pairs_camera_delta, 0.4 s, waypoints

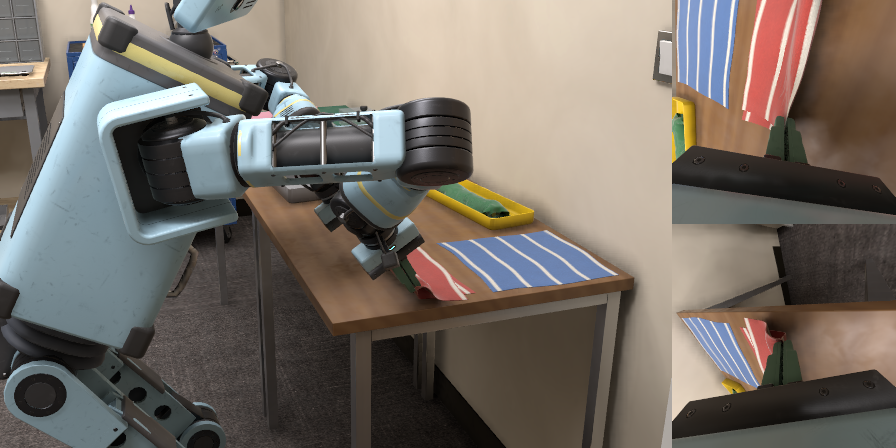R 134 104 1381, 47 69 55, -80 60 -6, 2. L 71 36 1574, 56 77 30, -80 60 -6, 2. Base. Camera 1381, -1 -94 -34

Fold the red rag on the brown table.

R: position x=-24 y=+14 z=-1 rotation rx=+2.0 ry=+2.0 rz=-5.6 grip=+1 | L: position x=-22 y=+16 z=-3 rotation rx=+1.6 ry=+2.1 rz=-5.8 grip=-1 | base forward=+0 left=+0 turn_left=+0.0
